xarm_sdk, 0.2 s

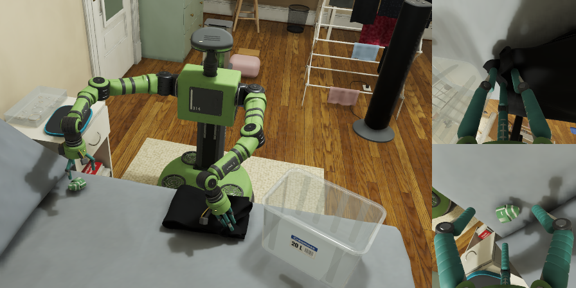R 525 -451 124, 0 0 -100, 98 -18 0, 102. L 606 209 54, 1 45 -89, -7 -89 -45, 30. Camera 1692 281 1222, -80 -11 -58, -18 98 6
right.set_servo_cartesian([524.7, -451.3, 124.2, 179.9, -0.2, 79.7])
right.set_gripper_position(850)
left.set_servo_cartesian([606.5, 208.9, 53.7, -153.2, 1.2, -3.7])
left.set_gripper_position(253)

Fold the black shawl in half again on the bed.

right.set_servo_cartesian([525.2, -450.9, 123.8, 179.9, -0.1, 79.7])
left.set_servo_cartesian([605.7, 211.0, 50.1, -153.1, 1.5, -3.5])
